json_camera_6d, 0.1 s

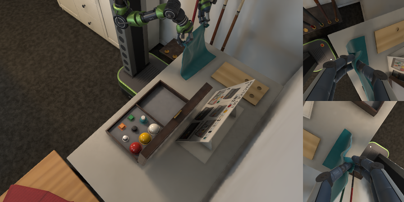R 186 -340 1235, 5 51 86, -99 -8 11, 0, tips 0 -12 144, 12 4 147, -12 3 147. L 331 -487 1326, 15 70 70, 35 62 -70, 0, tips 0 7 146, 12 -5 147, -12 -4 146. Base. Camera 1120, -3 -50 -86
{"right": {"position": [0.186, -0.340, 1.235], "rotation": [-0.122, 0.857, -0.502, -0.991, -0.077, 0.109], "gripper": 0.000, "thumb": [0.000, -0.012, 0.144], "index": [0.012, 0.004, 0.147], "middle": [-0.012, 0.003, 0.147]}, "left": {"position": [0.331, -0.487, 1.326], "rotation": [0.923, -0.352, 0.155, 0.355, 0.624, -0.696], "gripper": 0.000, "thumb": [0.000, 0.007, 0.146], "index": [0.012, -0.005, 0.147], "middle": [-0.012, -0.004, 0.146]}, "base": [0.000, 0.000, 0.000]}

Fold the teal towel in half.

{"right": {"position": [0.156, -0.347, 1.279], "rotation": [-0.122, 0.853, -0.507, -0.988, -0.055, 0.145], "gripper": 0.000, "thumb": [0.000, 0.007, 0.135], "index": [0.012, -0.013, 0.138], "middle": [-0.012, -0.012, 0.139]}, "left": {"position": [0.303, -0.494, 1.366], "rotation": [0.921, -0.357, 0.155, 0.316, 0.453, -0.834], "gripper": 0.000, "thumb": [0.000, -0.015, 0.133], "index": [0.012, 0.014, 0.138], "middle": [-0.012, 0.012, 0.138]}, "base": [0.000, 0.000, 0.000]}
